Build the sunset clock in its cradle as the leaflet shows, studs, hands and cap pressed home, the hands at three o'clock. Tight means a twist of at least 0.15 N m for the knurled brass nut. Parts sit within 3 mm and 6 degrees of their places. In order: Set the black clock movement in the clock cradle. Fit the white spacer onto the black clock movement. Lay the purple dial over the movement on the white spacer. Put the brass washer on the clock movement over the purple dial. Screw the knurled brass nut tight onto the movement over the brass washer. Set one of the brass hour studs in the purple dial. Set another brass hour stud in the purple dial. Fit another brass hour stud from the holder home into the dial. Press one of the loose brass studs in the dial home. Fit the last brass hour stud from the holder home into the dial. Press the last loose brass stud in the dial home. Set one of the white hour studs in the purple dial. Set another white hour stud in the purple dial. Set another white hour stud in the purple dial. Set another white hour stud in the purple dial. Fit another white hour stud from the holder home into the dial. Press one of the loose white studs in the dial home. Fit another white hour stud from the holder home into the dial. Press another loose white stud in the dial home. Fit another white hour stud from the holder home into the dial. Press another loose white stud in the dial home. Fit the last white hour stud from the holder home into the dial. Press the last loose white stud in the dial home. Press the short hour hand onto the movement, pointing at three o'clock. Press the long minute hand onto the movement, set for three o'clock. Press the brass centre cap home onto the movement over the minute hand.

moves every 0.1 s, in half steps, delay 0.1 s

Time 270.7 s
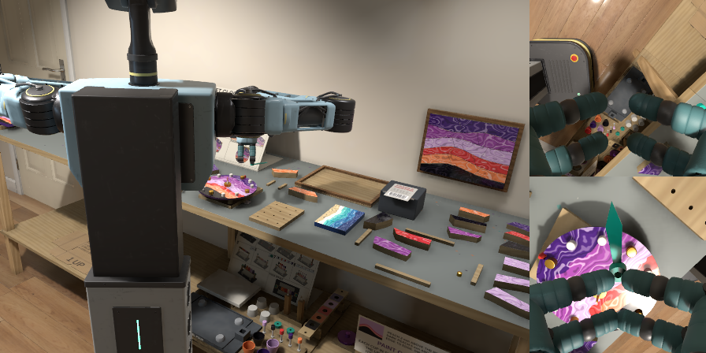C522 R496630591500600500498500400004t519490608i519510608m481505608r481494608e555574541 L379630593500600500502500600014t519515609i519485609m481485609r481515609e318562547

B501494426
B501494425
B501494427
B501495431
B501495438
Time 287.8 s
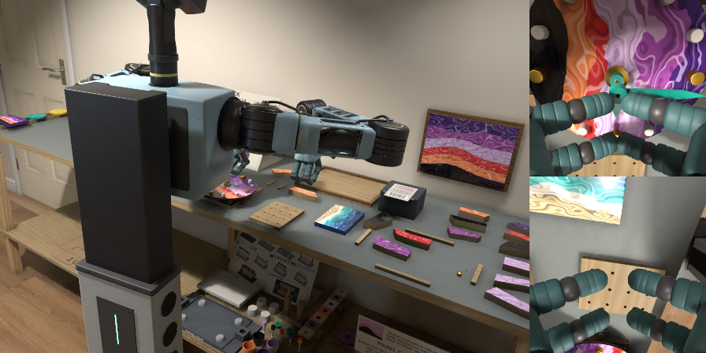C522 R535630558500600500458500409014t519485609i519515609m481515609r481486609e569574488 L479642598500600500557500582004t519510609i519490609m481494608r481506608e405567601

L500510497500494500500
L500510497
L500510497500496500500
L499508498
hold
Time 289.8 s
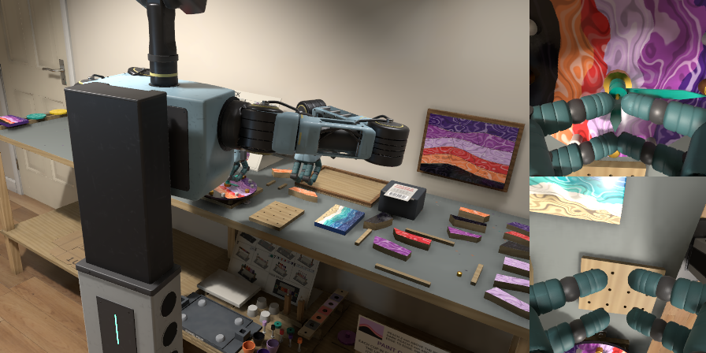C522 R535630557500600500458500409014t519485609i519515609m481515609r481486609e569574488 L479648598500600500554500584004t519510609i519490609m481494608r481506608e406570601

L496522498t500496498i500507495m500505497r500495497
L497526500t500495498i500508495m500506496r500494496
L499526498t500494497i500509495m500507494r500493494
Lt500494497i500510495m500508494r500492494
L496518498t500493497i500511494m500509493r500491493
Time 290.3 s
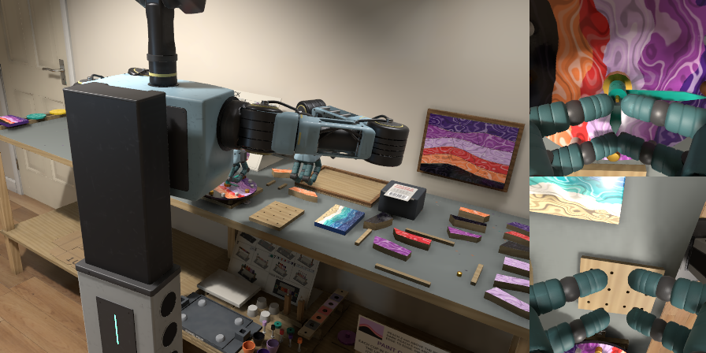C522 R535630557500600500458500409014t519485609i519515609m481515609r481486609e569574489 L479649598499600501554499584005t519510606i519489606m481494608r481506608e407570601

L496510498t500492497i500512494m500510492r500490492
L496502498
L496498498
L498498497
hold
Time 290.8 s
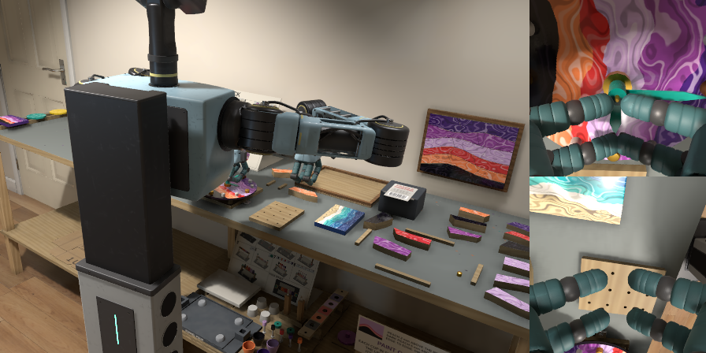C522 R536631558500600500458500409014t519485609i519515609m481515609r481486609e569575488 L479648598499600501554500584004t519510608i519489608m481495607r481505607e406570601

Li500513491
hold
hold
R514504486 L499500498t500496497i500507495m500505496r500495496
R536510472500502500500 L499498498t500500499i500499500m500499500r500499500
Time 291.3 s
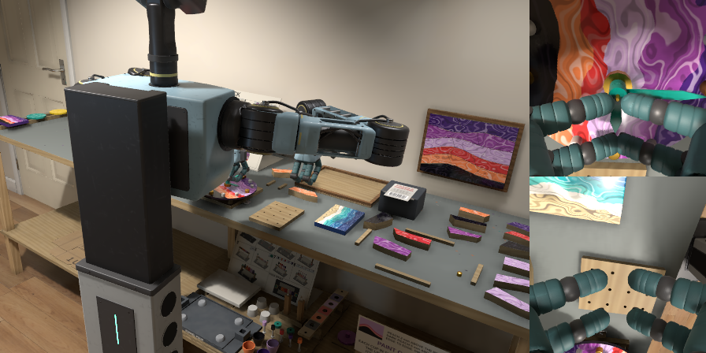C522 R536631557500600500458500409014t519485609i519515609m481515609r481486609e569574488 L479648598500600500554500584004t519510608i519490608m481495607r481505608e406570601

R562516453500504500500 Lt500502500i500498500m500498500r500502500
R581522441500506500500 L496494498t500505500i500495500m500496500r500504500
R594526431 L492476499m500494500r500507500
R599526429499506498500 L481458502i500497500m500494500r500507500
R601526428499506498500 L448448508500498500500t500501501i500499501m500495501r500505501
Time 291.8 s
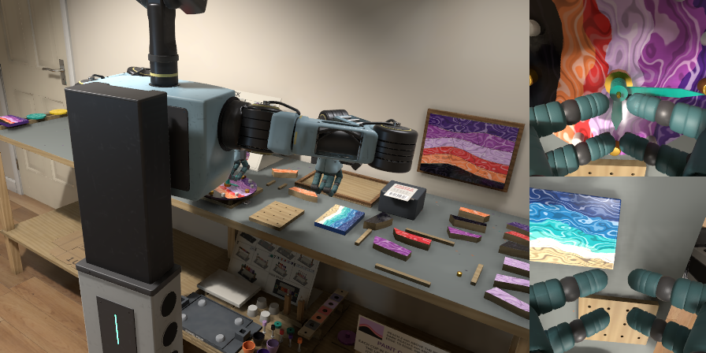C522 R554636545499600500455500411014t519485609i519515609m481515609r481486609e568572469 L478645598500600500554500584013t519515608i519485608m481488608r481512608e404568602

R599526429499506498500 L413448515500494500500r500503501
R598528428499506498500 L386456521500492500500m500498501
R598526428 L373466524498490501500e381476492
R600526426500506497500 L371472523498490501500r500501500e378478481
R601528428 L369476522498490501500
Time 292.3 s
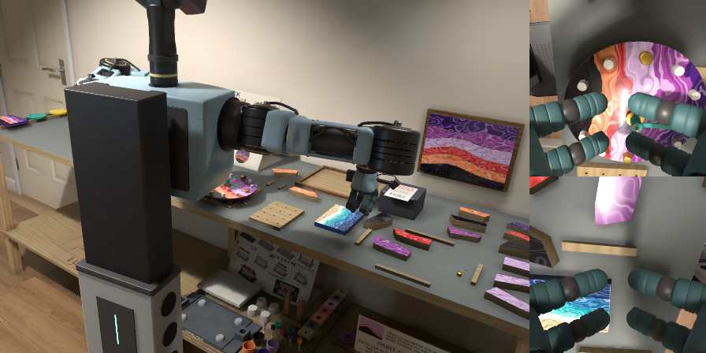C522 R577642529499600500451500413014t519485609i519515609m481515609r481486609e563568456 L455635602501600500549499587014t519515609i519485609m481485609r481514609e380563601

R603528427500506497500 L371476523498490501500
R601528428499506498500 L375480522500490503500
R601526428499506498500 L394482517500492503500
R601526428499506498500 L420488512
R601528428500506497500 L452492507
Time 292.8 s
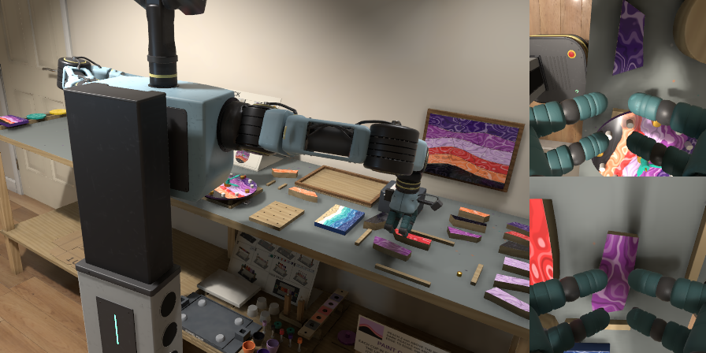C522 R600648513499600500447499415014t519485609i519515609m481515609r481486609e562567453 L431631607501600500543499590014t519515609i519485609m481485609r481515609e357563591

R601528428500506497500
R598528430500506497500
R592526435
R578520446499504498500 L499500498500498500500
R557516460
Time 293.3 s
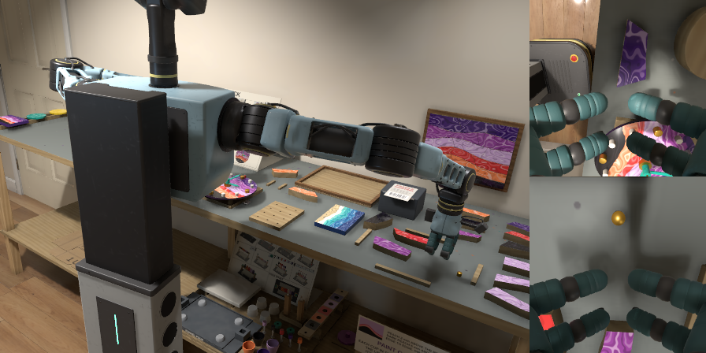C522 R622655498499600500444500417014t519485609i519515609m481515609r481486609e564570457 L429630607500600500542500591014t519515609i519485609m481485609r481515609e355563590

R531508478
hold
R502500499
hold
R497498500 L497500500
R497500500
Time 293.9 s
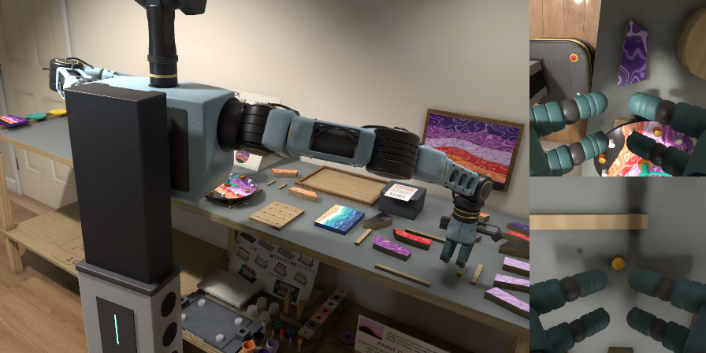C522 R626656495500600499444499417014t519485609i519515609m481515609r481486609e565571460 L429630607500600500542500591014t519515609i519485609m481485609r481515609e355563590

R494512499
R494524499
R494528499
R497524500
R497520500
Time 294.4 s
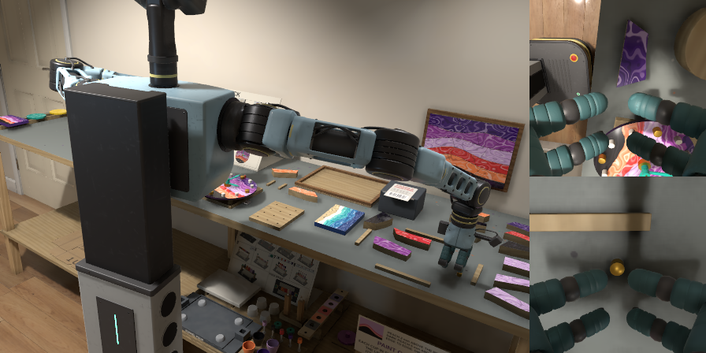C522 R626661495500600499444499417014t519485609i519515609m481515609r481486609e565573461 L429631607500600500542500591014t519515609i519485609m481485609r481515609e355563590

R499514498
R497508500
R497502500
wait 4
R497498500
R496498501
hold
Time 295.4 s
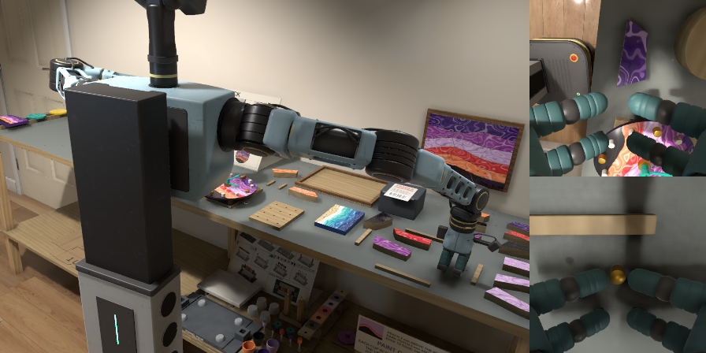C522 R626663495500600499443499418014t519485609i519515609m481515609r481486609e565573462 L429631607500600500542500591014t519515609i519485609m481485609r481515609e355563590

hold
hold
Rt500505500i500495500m500495500r500505500
hold
Rt500505500i500495500m500495500r500505500
Rt500501500i500499500m500495500r500505500
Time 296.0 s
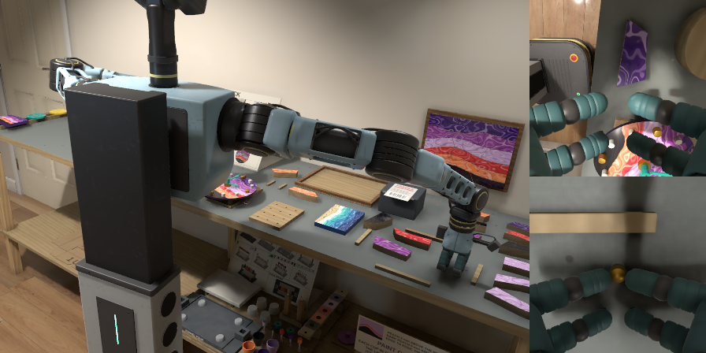C522 R626663495500600499443500417006t519489609i519512609m481511609r481489609e565573462 L429631607500600500542500591014t519515609i519485609m481485609r481515609e355563590

Ri500501500m500495500r500505500
R497498500m500495500r500505500
Rt500502498i500497498m500499498r500501498
Rt500503498i500494497m500498497r500502497
hold
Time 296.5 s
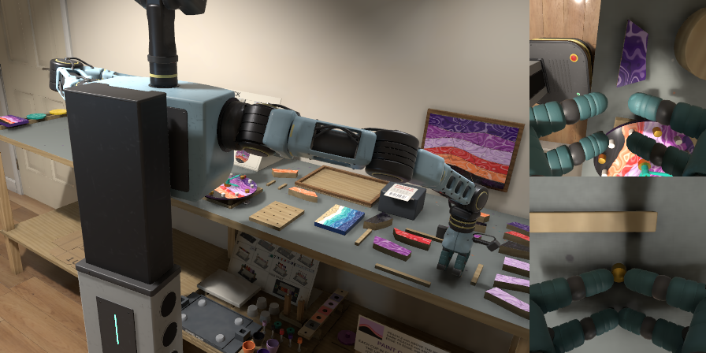C522 R626663495500600499444499417005t519490609i519511609m481507609r481493609e565573462 L429631607500600500542500591014t519515609i519485609m481485609r481515609e355563590

R497492500t500502499
R496484501i500497499m500498498
R480470510t500502499
R459458522502498499500
R429458543500482500500
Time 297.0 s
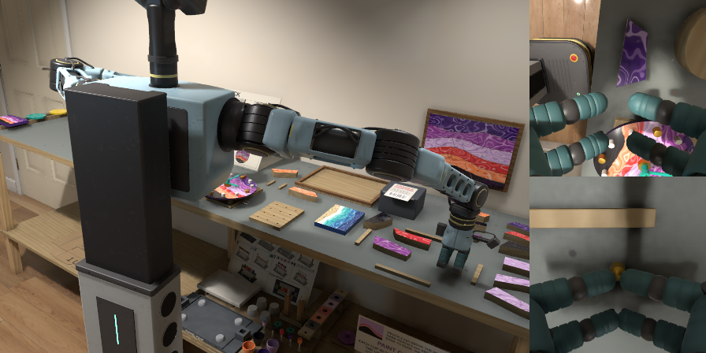C522 R624660496500600499444500417002t519491608i519510609m481507608r481494608e564571459 L429631607500600500542500591014t519515609i519485609m481485609r481515609e355563590

R405466560501464502500
R386476575501454502500
R375482581501452502500
R372486583501454502500
R369486583501454502500
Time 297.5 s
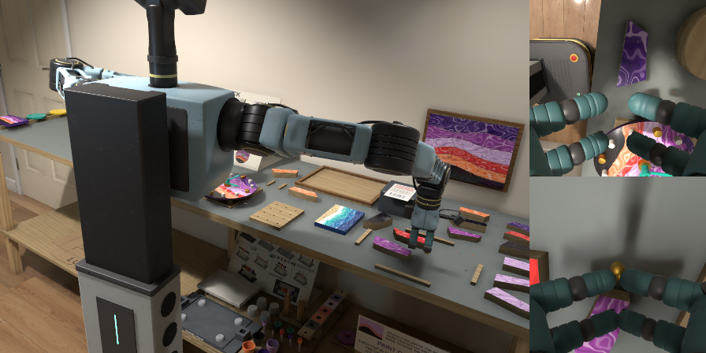C522 R602653511501600500468500405002t519491608i519510609m481507608r481494608e562566453 L429631607500600500542500591014t519515609i519485609m481485609r481515609e355563590

R369486583500456503500
R369488583500456503500
R370488584500456503500
R370488584501456502500
R372486583501456502500
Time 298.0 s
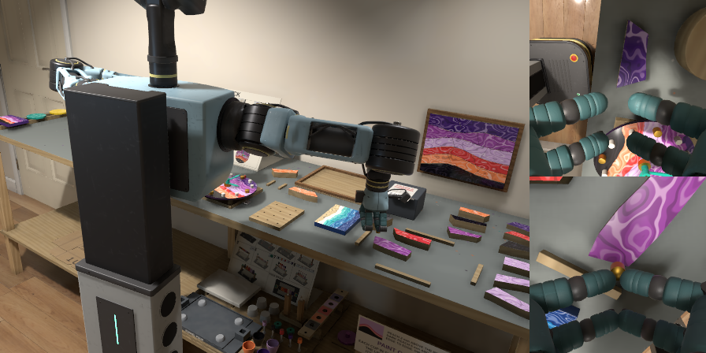C522 R573651529500600499502499400002t519491608i519510609m481507608r481494608e565570460 L428631607500600500542500591014t519515609i519485609m481485609r481515609e355563590

R371488582501456502500
R372486583501456502500e518540590
R372488583501456502500e513538604
R374486582500456500500
R372488580500456500500t500502499i500496497m500497498r500502498
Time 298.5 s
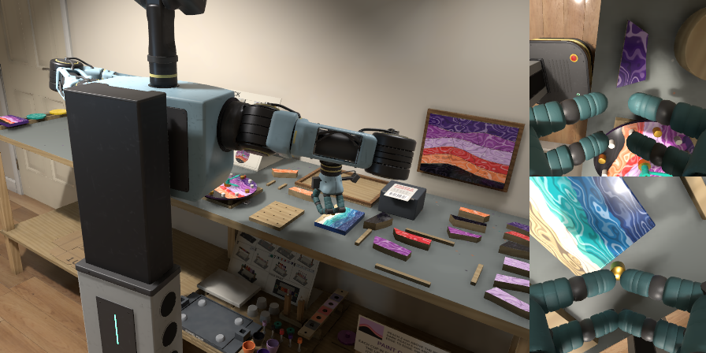C522 R545648548500600500535500406002t519491608i519510609m481507608r481494608e568579480 L428631607500600500542500591014t519515609i519485609m481485609r481515609e355563590

R372486580501456502500
R372486583501456502500t500503499i500495496m500496498r500504498
R374486582501458502500t500504498i500494496m500495497
R374488582501458502500r500504498
R374488582501456502500r500504497
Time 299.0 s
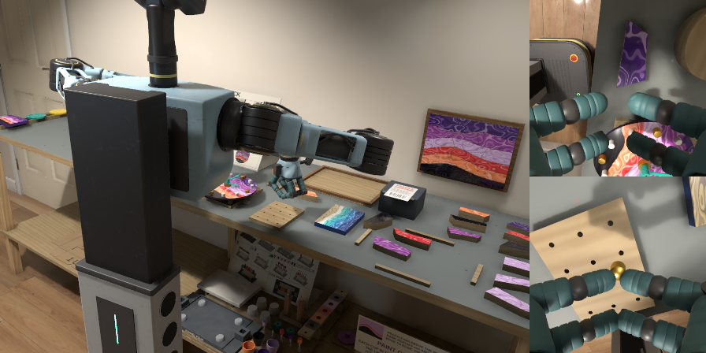C522 R517645567500600499564499423002t519491609i519509608m481506608r481494607e561587509 L428631607500600500542500591014t519515609i519485609m481485609r481515609e355563590

R374488582503456500500
R372486580503456500500
R374486579503458500500
R383488575501460502500
R397490566501464502500
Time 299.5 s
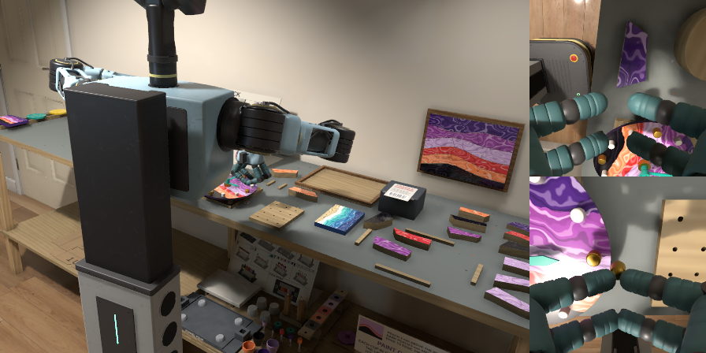C522 R489643586501600499586499449002t519491609i519509609m481506608r481494607e541588535 L428631607500600500542500591014t519515609i519485609m481485609r481515609e355563590

R415492554501470502500
R435492544504478502500
R461494525504486502500
hold
hold
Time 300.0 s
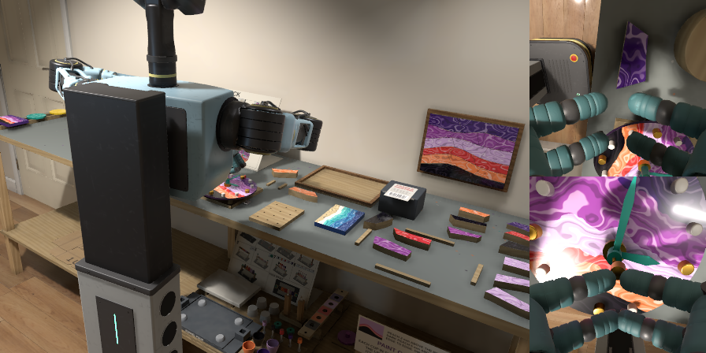C522 R473641596501600500594499466002t519491609i519509609m481506608r481494607e528586544 L428631607500600500542500591014t519515609i519485609m481485609r481515609e355563590

hold
hold
R502500499
hold
R502500496498500504500
R502504496493500508500
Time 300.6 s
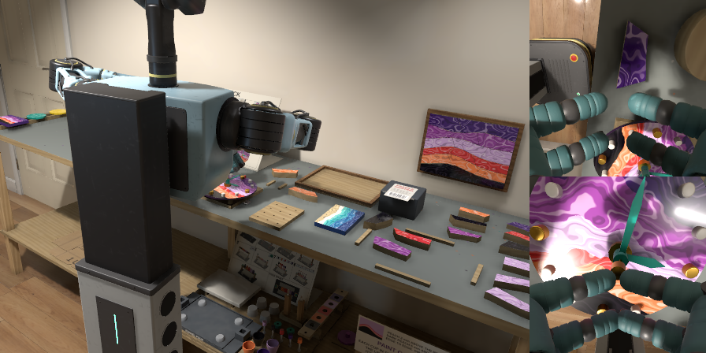C522 R473641597500600500594500467002t519491609i519509609m481506608r481494607e529586544 L428631607500600500542500591014t519515609i519485609m481485609r481515609e355563590

R503506495493500511500
R505508496495500509500
R503508498497500505500
R500506497
R500504497
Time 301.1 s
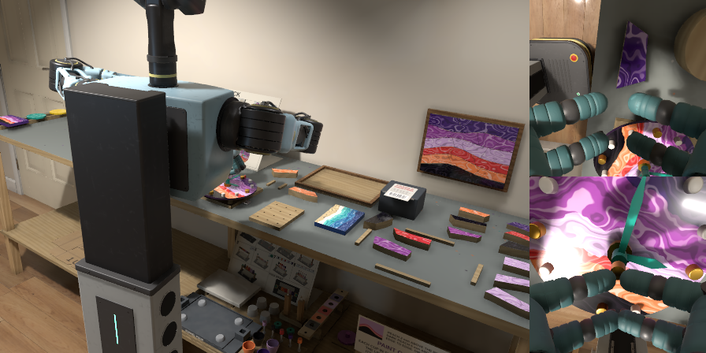C522 R473643596494600496594504466002t519491609i519509609m481506608r481494607e529588543 L428631607500600500542500591014t519515609i519485609m481485609r481515609e355563590

R500502497
hold
R500502497
R500504497
R500504497
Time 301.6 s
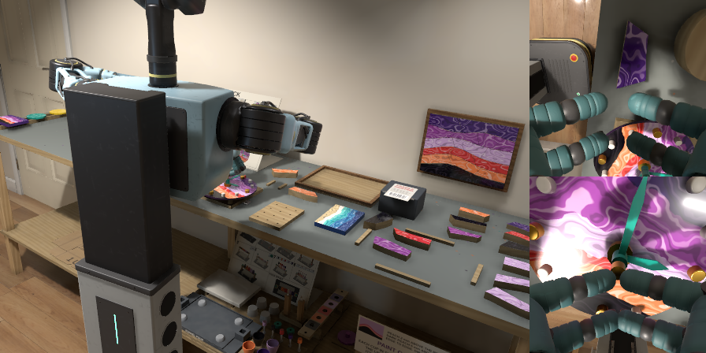C522 R473644596494600496594504467002t519491609i519509609m481506608r481494607e529588543 L428631607500600500542500591014t519515609i519485609m481485609r481515609e355563590

R502504496
hold
R500498497
R502498499
hold
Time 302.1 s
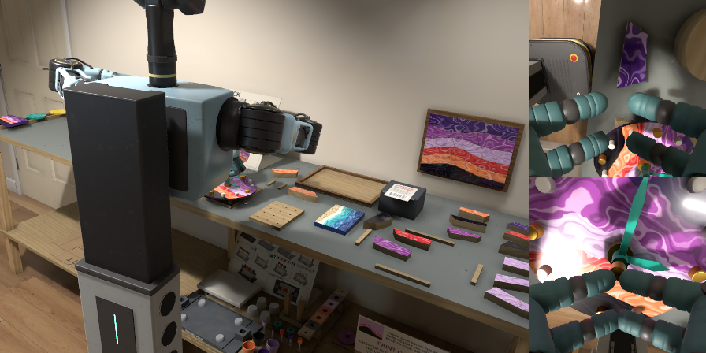C522 R473644596494600496594504467002t519491609i519509608m481506608r481494607e529588543 L428631607500600500542500591014t519515609i519485609m481485609r481515609e355563590

hold
hold
hold
hold
R502498496502500503500
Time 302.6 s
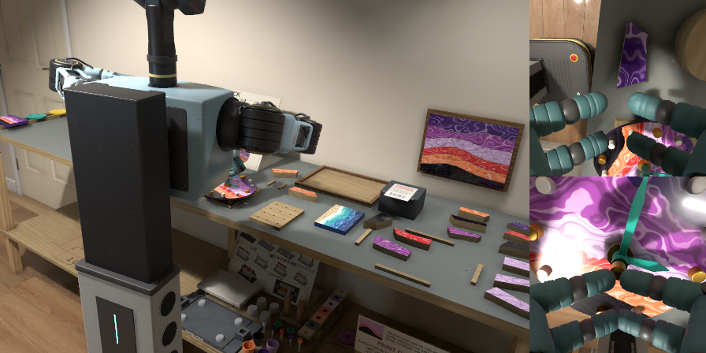C522 R473644596494600496594504466002t519491609i519509608m481506608r481494607e529588543 L428631607500600500542500591014t519515609i519485609m481485609r481515609e355563590

R501496494504500505500
R502496493504500505500
R501498494502500503500
hold
R500502497
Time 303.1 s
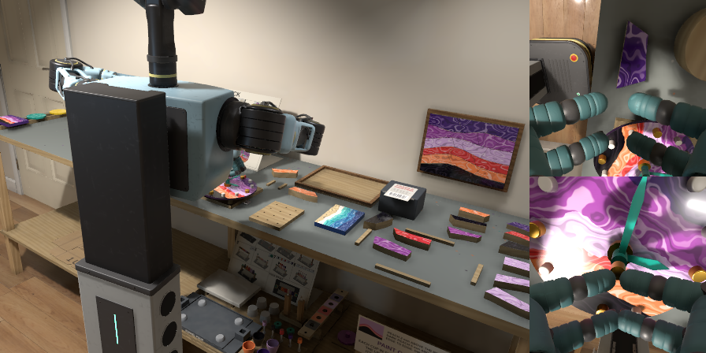C522 R473644596492600498594507467002t519491609i519509608m481506608r481494607e531589542 L428631607500600500542500591014t519515609i519485609m481485609r481515609e355563590

hold
R500502497
R500502497
R500504497
hold
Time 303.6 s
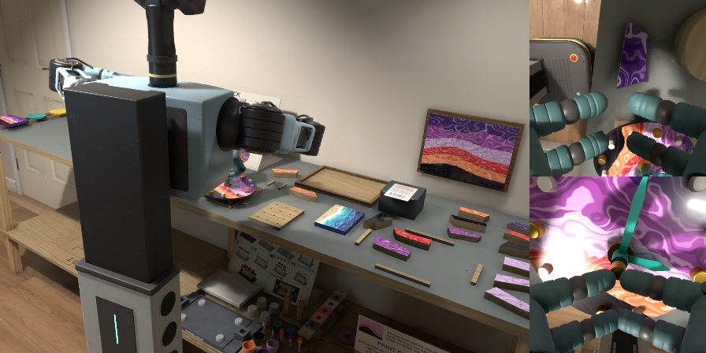C522 R473644596492600498594507467002t519491609i519509608m481506608r481494607e531589542 L428631607500600500542500591014t519515609i519485609m481485609r481515609e355563590

R500504497
hold
hold
hold
R500506497t500506496i500493496m500494496r500506496
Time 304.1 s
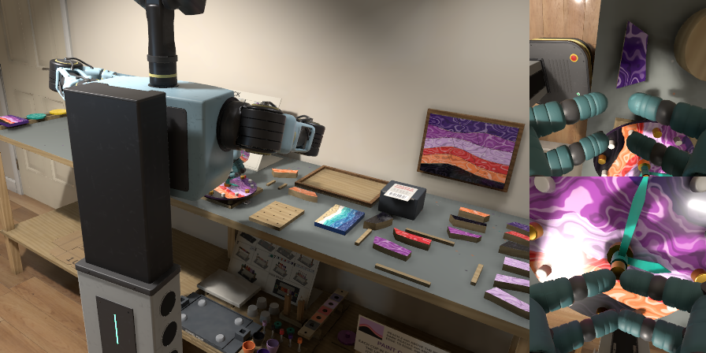C522 R473645596492600498594507466002t519491609i519509608m481506608r481494607e531589542 L428631607500600500542500591014t519515609i519485609m481485609r481515609e355563590

R500514497t500508494i500490493m500491493r500509493
R502520496t500509493i500489492m500490492
R502524496i500489493r500509493
R502526496t500508495i500488493
Ri500488493
